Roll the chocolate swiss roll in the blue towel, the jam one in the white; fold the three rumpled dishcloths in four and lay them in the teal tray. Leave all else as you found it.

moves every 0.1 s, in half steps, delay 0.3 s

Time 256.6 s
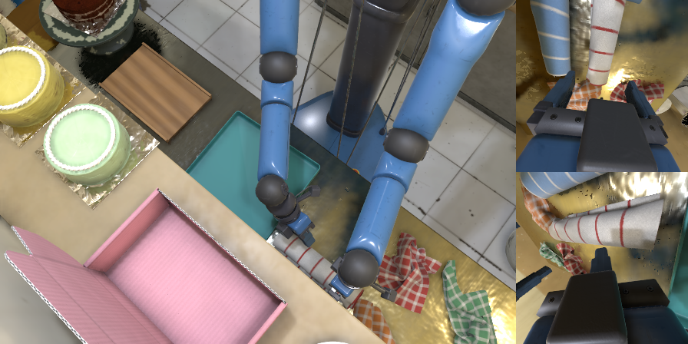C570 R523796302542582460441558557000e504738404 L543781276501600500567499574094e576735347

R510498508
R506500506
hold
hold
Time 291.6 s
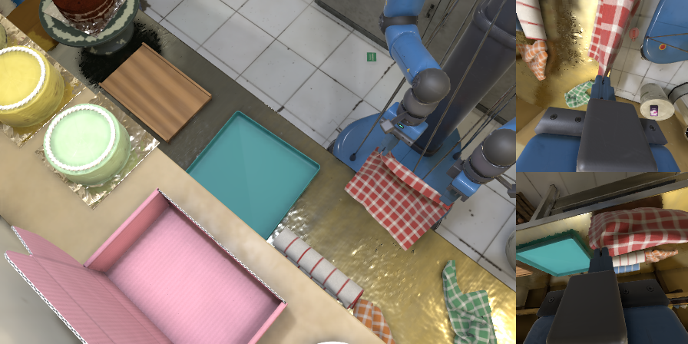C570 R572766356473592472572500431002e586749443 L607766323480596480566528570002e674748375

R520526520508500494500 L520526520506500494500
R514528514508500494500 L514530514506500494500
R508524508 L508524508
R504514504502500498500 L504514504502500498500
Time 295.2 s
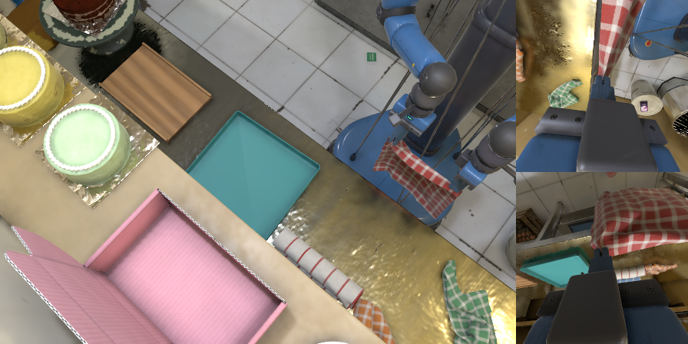C570 R580772365479595478572500431002e585748451 L615772331486598485568520571002e684745382

hold
hold
hold
hold
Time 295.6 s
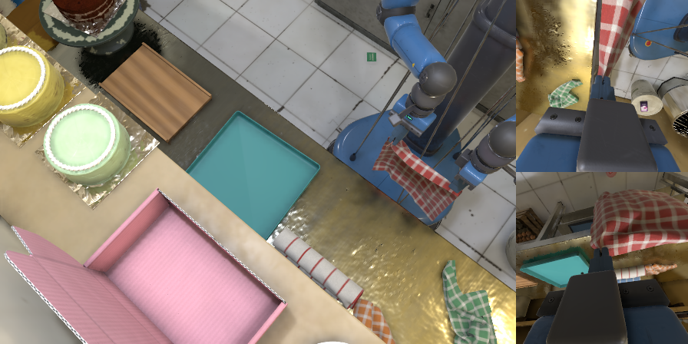C570 R580772365479595478572500431002e585748451 L615772331486598485568520571002e684745382

hold
hold
hold
hold
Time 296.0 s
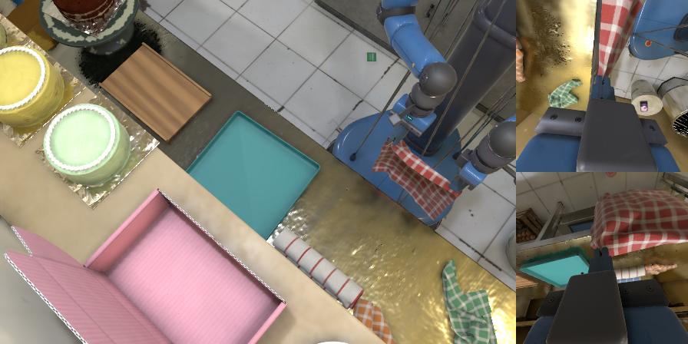C570 R580772365479595478572500431002e585748451 L615772331486598485568520571002e684745382

hold
hold
hold
R500512500502500496500 L500512500502500498500
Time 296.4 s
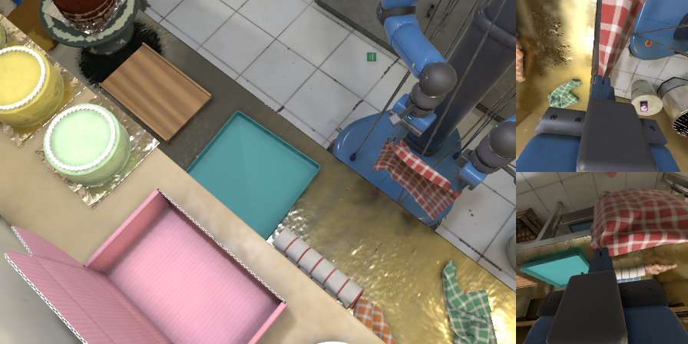C570 R580772365479595478572500431002e585748451 L615772331486598485568520571002e684745382

R500528502506500494500 L500526500504500496500
R498540502510500492500 L500538500508500494500
R498548500510500490500 L500548498510500492500
R496550496510500490500 L498550496510500490500
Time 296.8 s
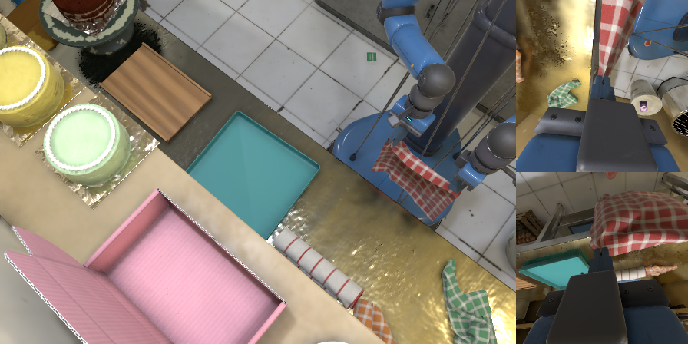C570 R580774365481596479572499431002e585748451 L615774331487598486568519571002e684745382

R496548496512498490500 L498548496508500492500
R494546494512500490500 L496546494508500492500
R492546492510500490500 L494546492508500492500
R490548490510500490500 L488548488506500494500
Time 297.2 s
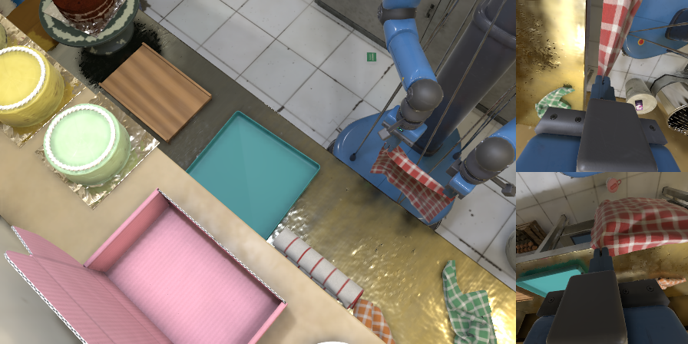C570 R580785365488598487572500431002e585748450 L615784331493600493569510572002e682746381

R486546486510500490500 L484548484504500496500
R480540480508500490500 L482540480504500496500
R478532476508500492500 L480532478
R474522472 L474522474502500498500
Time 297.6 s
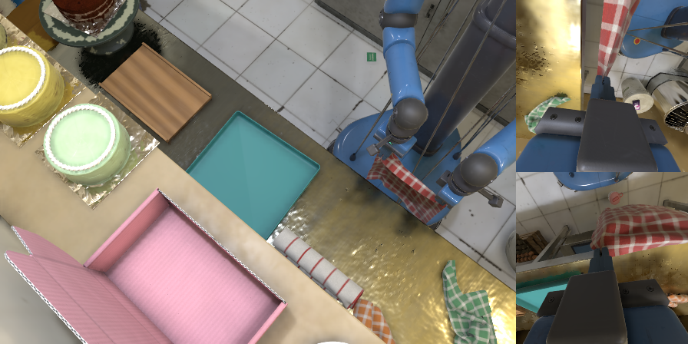C570 R578795363496600495572500431002e586749445 L613795329498600498569502572002e678747378

R472514468 L470516468
R468510466500500500500 L468510464
R464508464 L466506464
R464504462 L464502462
